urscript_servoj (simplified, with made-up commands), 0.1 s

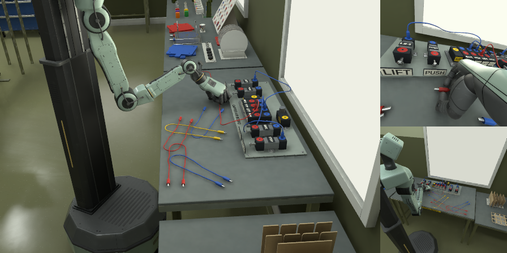R joints -46 6 110 -15 -77 51, 485 383 -3, 0 33 -94, 100 0 0, 10, tips 22 35 128, 23 78 130, 8 52 89, -13 48 79. Torso joints 601. Base. Camera 1178 -1266 906, -40 76 -51, 89 45 -4
servoj([-0.8008, 0.1039, 1.9118, -0.2614, -1.3449, 0.8844])
rq_move(232)
set_thumb([0.022, 0.035, 0.128])
set_index([0.023, 0.078, 0.130])
set_middle([0.008, 0.052, 0.089])
set_ring([-0.013, 0.048, 0.079])
set_torso([0.601])
set_base([0.000, 0.000, 0.0000])

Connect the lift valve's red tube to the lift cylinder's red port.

servoj([-0.7994, 0.1026, 1.9105, -0.2603, -1.3428, 0.8824])
rq_move(237)
set_thumb([0.022, 0.038, 0.129])
set_index([0.023, 0.075, 0.131])
set_middle([0.008, 0.052, 0.088])
set_base([0.000, 0.000, -0.0002])
